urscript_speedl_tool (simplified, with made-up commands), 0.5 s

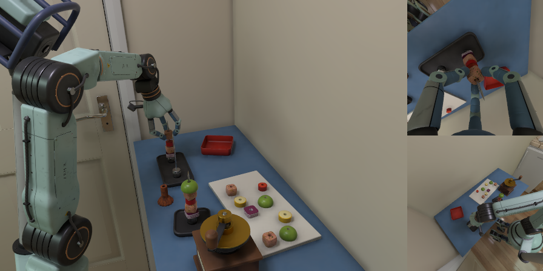R -147 483 1023, 20 96 21, 67 -29 69, 27, tips 0 -21 147, 18 11 146, -20 12 147. Base. Camera 605, -2 44 90, 100 5 0

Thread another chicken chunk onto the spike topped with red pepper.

speedl(in_tool([0.000, -0.006, 0.019, 0.00, 0.00, 0.00]), a=5)
rq_move(232)
set_thumb([0.000, 0.000, 0.000])
set_index([0.000, 0.000, 0.000])
set_middle([0.000, 0.000, 0.000])
set_base([0.000, 0.000, 0.000])
